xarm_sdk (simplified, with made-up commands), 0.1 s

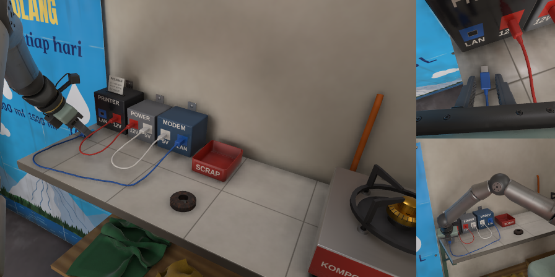R 590 442 16, 56 -15 -82, -25 -97 1, 32. Camera 22 -224 464, 80 36 -48, 45 -89 8
arm.set_servo_cartesian([589.5, 441.7, 16.3, 179.5, -35.2, -14.3])
arm.set_gripper_position(245)

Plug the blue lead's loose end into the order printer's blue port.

arm.set_servo_cartesian([590.3, 441.1, 16.3, 179.5, -35.2, -14.3])
arm.set_gripper_position(0)
